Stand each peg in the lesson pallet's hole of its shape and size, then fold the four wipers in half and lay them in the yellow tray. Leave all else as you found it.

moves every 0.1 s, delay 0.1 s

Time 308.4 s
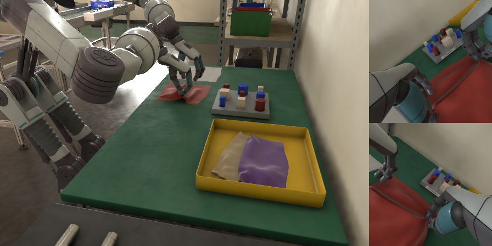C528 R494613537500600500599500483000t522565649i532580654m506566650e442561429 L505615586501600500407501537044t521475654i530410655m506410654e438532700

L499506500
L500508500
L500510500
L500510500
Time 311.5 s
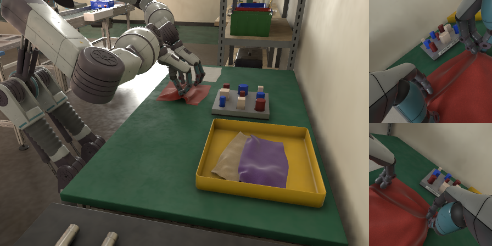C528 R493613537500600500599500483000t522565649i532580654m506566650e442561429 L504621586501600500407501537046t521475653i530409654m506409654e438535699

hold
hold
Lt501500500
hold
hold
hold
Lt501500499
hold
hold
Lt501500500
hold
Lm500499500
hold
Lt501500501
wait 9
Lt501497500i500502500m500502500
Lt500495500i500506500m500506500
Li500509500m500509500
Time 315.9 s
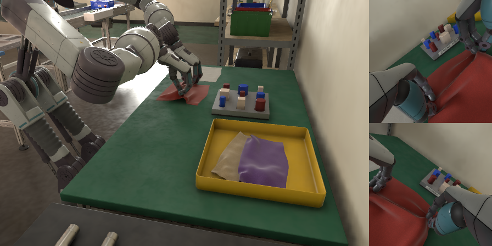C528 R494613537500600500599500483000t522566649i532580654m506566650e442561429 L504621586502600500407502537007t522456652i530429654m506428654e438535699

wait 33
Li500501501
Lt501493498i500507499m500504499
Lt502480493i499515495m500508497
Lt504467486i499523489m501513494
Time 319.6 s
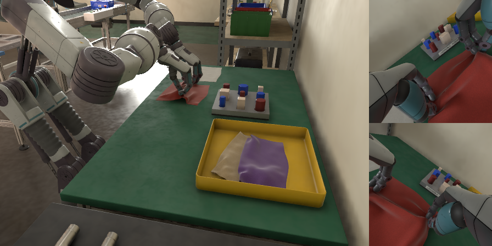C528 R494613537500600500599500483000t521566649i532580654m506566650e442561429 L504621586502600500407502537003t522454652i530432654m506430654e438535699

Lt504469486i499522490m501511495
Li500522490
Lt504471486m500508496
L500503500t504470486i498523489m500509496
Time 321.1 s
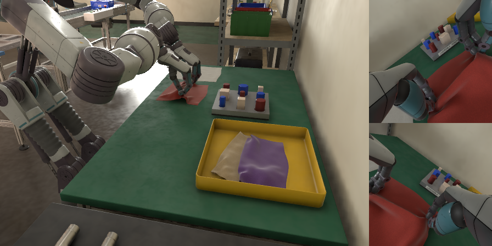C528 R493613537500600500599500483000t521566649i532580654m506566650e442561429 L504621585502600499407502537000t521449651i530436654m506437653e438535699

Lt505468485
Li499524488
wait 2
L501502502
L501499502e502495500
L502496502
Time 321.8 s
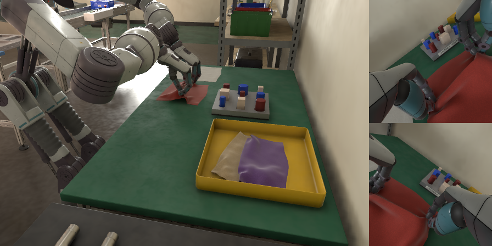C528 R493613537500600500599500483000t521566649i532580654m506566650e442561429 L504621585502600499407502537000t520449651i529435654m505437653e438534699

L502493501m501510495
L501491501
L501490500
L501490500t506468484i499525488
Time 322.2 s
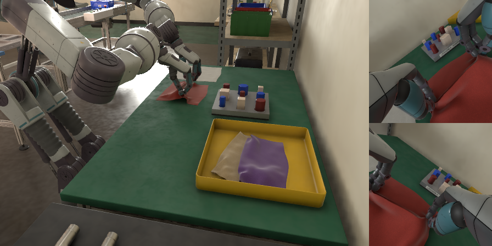C528 R494613538500600500599500483000t521566649i532580654m506566650e442561429 L505618586502600499407502537000t520448651i529436654m505439653e438532700

L501492500
L501494501
L500496500t506467484m502509495
L500498500
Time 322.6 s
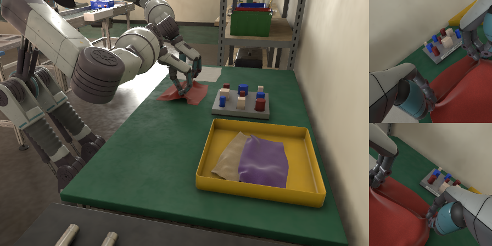C528 R494613538500600500599500483000t521566649i532580654m506566650e442561429 L505614586502600500407502537000t520448651i531438654m504439653e438531700

Li498520490
Lt506470485i497522489
Lm503512494
hold
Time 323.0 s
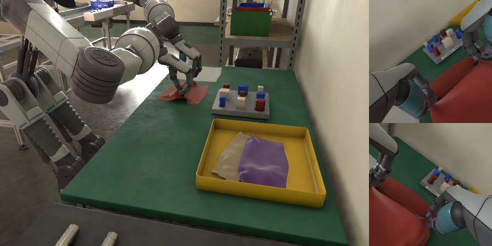C528 R494613537500600500599500483000t521566649i532580654m506566650e442561429 L505614586502600500407502537000t519445650i530438654m504437654e438531700

hold
hold
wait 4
Lm499514492
hold
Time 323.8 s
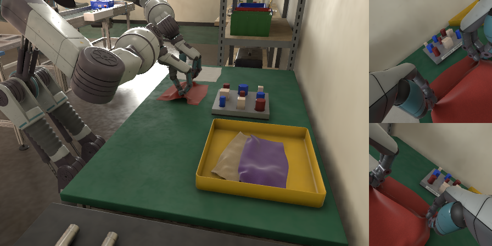C528 R494613538500600500599500483000t521566649i532580654m506566650e442561429 L505614586502600500407502537000t519445650i531439654m508435655e438531700

hold
Lt508470486
hold
hold
Lt508470485i498523489m502514492
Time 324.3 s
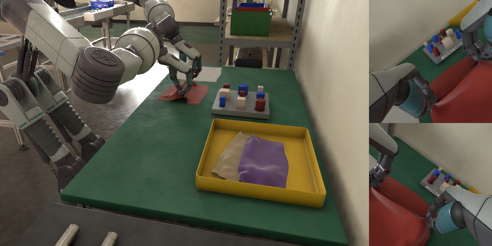C528 R494613538500600500599500483000t521566649i532580654m506566650e442561429 L505614586502600500407502537000t518444651i531439654m505436655e438531700

hold
Li498524488
hold
Lt509471486
Lt505493498i500506496m502502498
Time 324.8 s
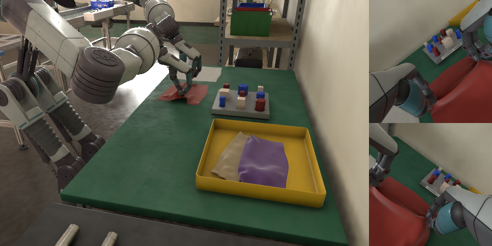C528 R494613538500600500599500483000t521566649i532580654m506566650e442561429 L505614586502600500407502537000t517443650i530439654m504439654e438531700

Li500506497m502501498
Lt506489497i499509496m502503498
Lt508472486i498522489m502511494
Lt507472486
Lt506480491i499518492m501509495
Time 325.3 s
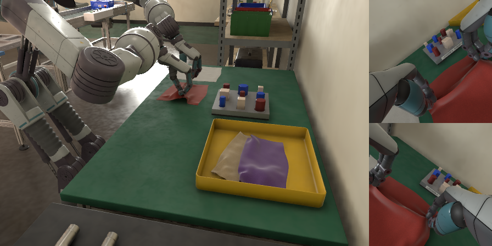C528 R494613537500600500599500483000t521566649i532580654m506566650e442561429 L505614586502600500407502537000t518442650i530437654m506436655e438531700

R500498500 L499499500t507477489i498520490m501511494
R500494500 L499495500
R500489500 L500489500t505481491i494512494m501510495
R501485500 L500484499i496513494
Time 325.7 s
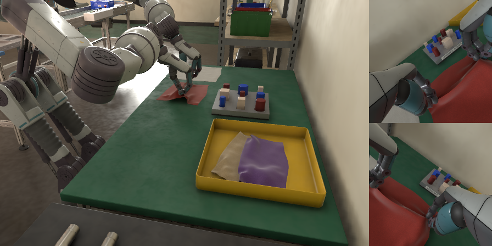C528 R494612537500600500599500483000t521566649i532580654m506566650e443559428 L505613586502600500407502537000t519440650i533442652m505436655e438530700

R501480500 L500480499
R501475500 L501475500t506484493i496512494m502509495
R501471498e512473497 L501471499t504489494i494505497m501508495
R500468496e513467495 L500468496t504488494i495507496
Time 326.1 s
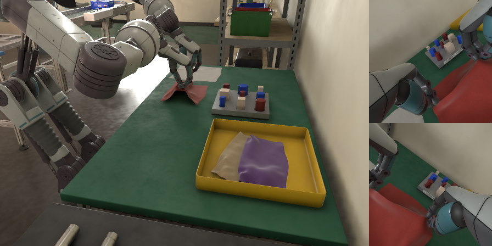C528 R494603537500600500599500483000t521566649i532580654m506566650e446553428 L505604586502600500407502537000t519438649i532442653m506435655e437527701

R500467492e507472492 L499467492t507482491i498514493m501512494
R499469487 L498469487t508476488i498518491m502514493
R499471481 L498471481i497517491
R498476477 L497476477t506480490i496513493m502512494
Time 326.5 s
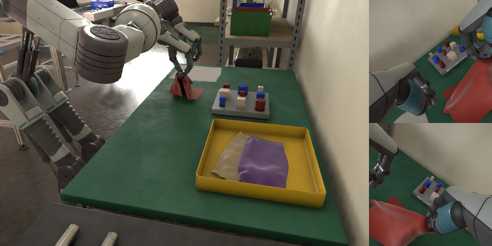C528 R494589533501600500599499483000t521566649i532580654m506566650e446543423 L504590582502600499407502537000t518437648i532444652m504435655e441526700

R497479474 L496479473t506485493i498511494m503510495e524505485
R497481472500500500500 L496481471t507486494i498510495m503510495
R496483470499500499500 L496483470500500499500t506484492i497511494
R496485469499499498500 L496485469500500498500t505482491i496511494m501512494
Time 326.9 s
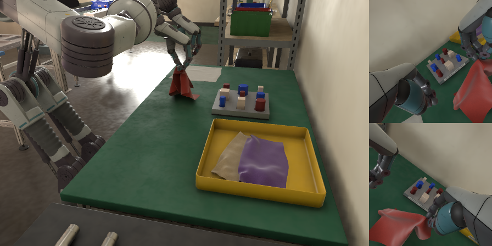C528 R492581522501600500599499483000t521566649i532580654m506566650e440537413 L503582571502600499407502537000t519437649i531443652m506434655e451529692

R495487469499499497500 L495487469500500497500i499514493
R495489468499499497500 L495489467499500497500t511477488i502516491m502515492
R496492467499499497500 L495492467499500497500t509480490i501514493m502514493e528510472
R496494466499499497500 L496495466500500497500t507482491i498512494e529510470
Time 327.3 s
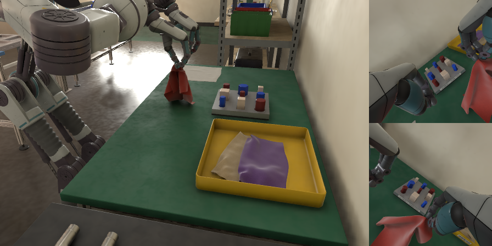C528 R490576509505600498599495485000t521566649i532580654m506566650e428533401 L501576557506600498407506537000t517437648i530444651m505434655e462534682

R496497466499499497500 L496497466500500497500t508480490i499514493
R496498466499499496500 L496498466499500496500t509482491i500513493
R496499466499499496500 L495500466499500496500t508483492i499511494m503512494
R496499466500499497500 L495500466500500497500i499512494
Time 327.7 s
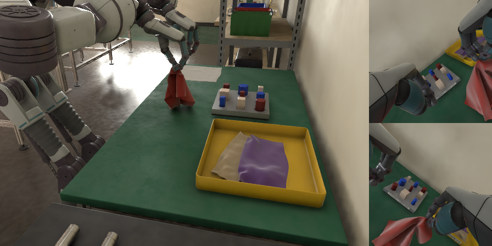C528 R489574495510599497598489486000t521566649i532580654m506566650e413530391 L500575543511599497408511537000t516437648i529444651m504434655e473540668

R496499466500499497500 L496499466500500497500t509481490i500513493m503513493e522510463
R496500466499499496500e457499481 L496499466499500496500e521508463
R496500467499498496500 L496499466499500496500t507480490m502514493e519508464
R495500469499499497500 L495500469500500497500t509477488i499515492m502515492
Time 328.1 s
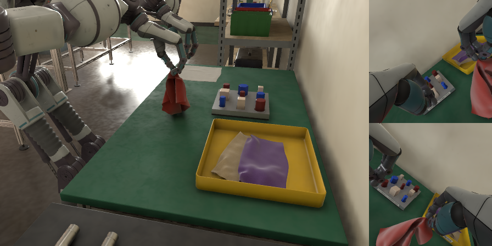C528 R487574481515599496598484488000t521566649i532580654m506566650e396528383 L498575529515599496408516537000t516438648i529445651m505433655e482544652

R497497472499499497500i497478492 L496498472499500497500i500515492
R497500477500499498500 L497500477
R498500481500499498500 L498500482500500498500
R498500486 L499500486
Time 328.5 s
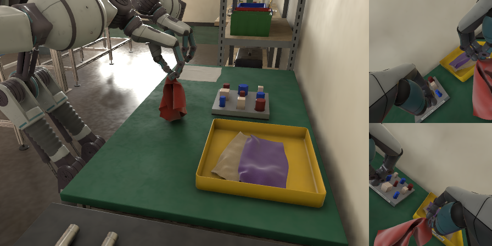C528 R486574470519598495598481490000t521566649i531581654m506566650e383525378 L497575518518598495409519536000t517437648i530445651m506433656e486547640

R499500491500500499500 L498500491500500499500
hold
L500500499
hold
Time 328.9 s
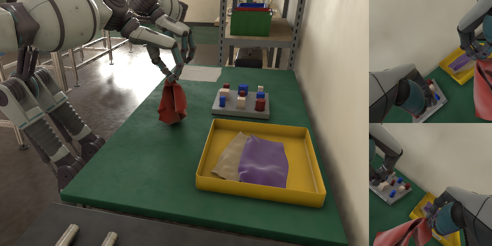C528 R486574466520598495597480490000t521566649i531581654m506566650e380525378 L496575515520598496409520536000t517437648i530445651m506433656e487548637

R500500500
hold
hold
hold
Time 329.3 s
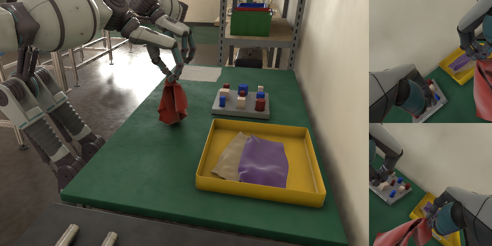C528 R486574466520598495597480490000t521566649i531581654m506566650e380525378 L497575514520598495409520536000t517437648i530445651m506433656e487548637

hold
hold
hold
hold
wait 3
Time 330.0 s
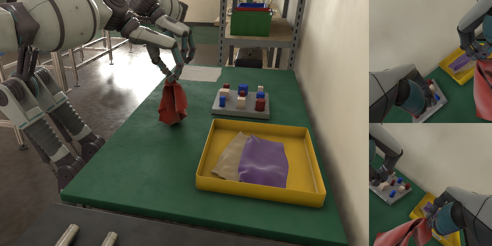C528 R486574466520598495597480490000t521566649i531581654m506566650e380525378 L496575514520598495409520536000t517437648i530445651m506433656e487548637

hold
hold
hold
hold
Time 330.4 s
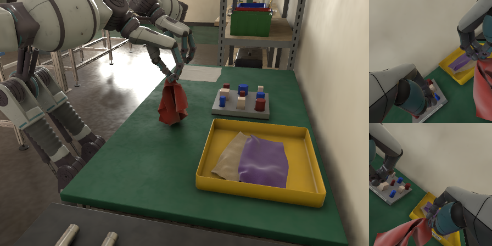C528 R486574466520598495597480490000t521566649i531581654m506566650e380525378 L497575514520598495409520536000t517437648i530445651m506433656e487548637

hold
hold
hold
hold
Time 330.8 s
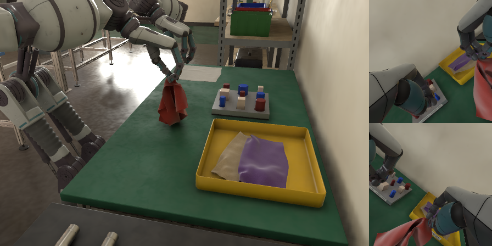C528 R486574466520598495597480490000t521566649i531581654m506566650e380525378 L497575514520598495409520536000t517437648i530445651m506433656e487548637

hold
hold
hold
hold
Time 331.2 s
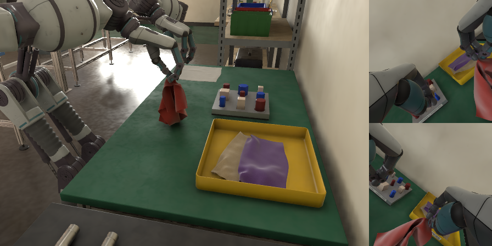C528 R486574466520598495597480490000t521566649i531581654m506566650e380525378 L496575514520598495409520536000t517437648i530445651m506433656e487548637

hold
hold
hold
hold
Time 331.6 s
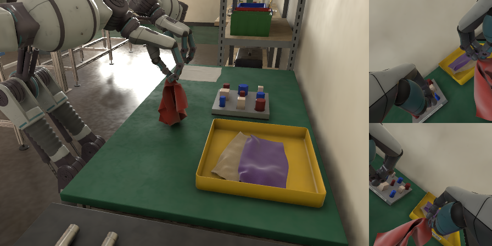C528 R486574466520598495597480490000t521566649i531581654m506566650e380525378 L496575514520598495409520536000t517437648i530445651m506433656e487548637

hold
hold
hold
hold
